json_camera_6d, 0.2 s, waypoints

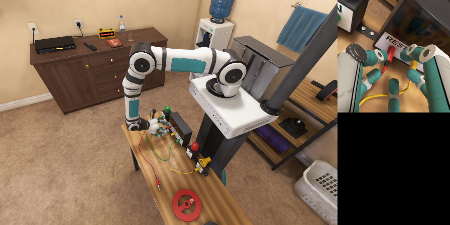R -29 103 1077, 70 17 69, 23 87 -44, 42, tips 0 -28 146, 28 -9 147, 17 24 146, -17 24 147, -28 -9 146. Base. Camera 931, 6 -68 -73
{"arm": {"position": [-0.029, 0.103, 1.077], "rotation": [0.677, -0.463, -0.573, 0.225, 0.871, -0.437], "gripper": 0.042, "thumb": [0.000, -0.028, 0.146], "index": [0.028, -0.009, 0.147], "middle": [0.017, 0.024, 0.146], "ring": [-0.017, 0.024, 0.147], "little": [-0.028, -0.009, 0.146]}, "base": [0.000, 0.000, 0.000]}

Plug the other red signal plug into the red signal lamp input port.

{"arm": {"position": [-0.031, 0.110, 1.059], "rotation": [0.671, -0.401, -0.624, 0.098, 0.881, -0.462], "gripper": 0.042, "thumb": [0.000, -0.029, 0.146], "index": [0.027, -0.009, 0.147], "middle": [0.017, 0.024, 0.146], "ring": [-0.017, 0.024, 0.146], "little": [-0.027, -0.009, 0.146]}, "base": [0.000, 0.000, 0.000]}
